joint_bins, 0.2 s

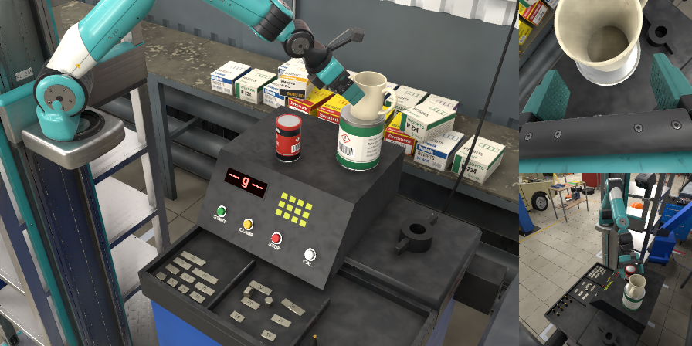R joints -43 39 92 -5 5 -5, 678 353 432, 44 54 -71, 78 -63 0, 94. Torso joints 902. Camera 1184 -689 1021, -48 65 -59, 81 59 -1

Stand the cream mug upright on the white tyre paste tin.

130 108 143 127 133 127 255 128
